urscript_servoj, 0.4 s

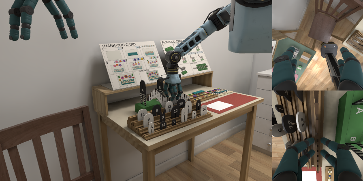R joints 82 69 -119 104 -104 55 -108, 396 -344 105, 0 0 -100, 85 -52 0, 15, tips 19 -15 131, 19 15 131, -19 16 131, -19 -16 131. L joints 120 57 -107 89 -74 99 -59, 497 319 447, 0 0 -100, 0 -100 0, 112, tips 19 66 131, 19 -66 131, -19 -66 131, -19 66 131. Torso joints 848. Base. Camera 107 634 427, 45 -85 -26, -89 -45 -4
servoj([1.4241, 1.2021, -2.0779, 1.8161, -1.8083, 0.9643, -1.8913]) # right
rq_move(222) # right
set_thumb([0.019, -0.015, 0.131]) # right
set_index([0.019, 0.015, 0.131]) # right
set_middle([-0.019, 0.016, 0.131]) # right
set_ring([-0.019, -0.016, 0.131]) # right
servoj([2.0928, 0.9928, -1.8684, 1.5560, -1.2935, 1.7199, -1.0285]) # left
rq_move(0) # left
set_thumb([0.019, 0.066, 0.131]) # left
set_index([0.019, -0.066, 0.131]) # left
set_middle([-0.019, -0.066, 0.131]) # left
set_ring([-0.019, 0.066, 0.131]) # left
set_torso([0.848])
set_base([0.000, 0.000, 0.0000])

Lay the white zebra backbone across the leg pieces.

rq_move(255) # right
set_thumb([0.019, -0.008, 0.131]) # right
set_index([0.019, 0.006, 0.130]) # right
set_middle([-0.019, 0.008, 0.130]) # right
set_ring([-0.019, -0.007, 0.130]) # right
servoj([2.0925, 0.9922, -1.8685, 1.5550, -1.2934, 1.7198, -1.0288]) # left
set_base([0.000, 0.000, 0.0002])
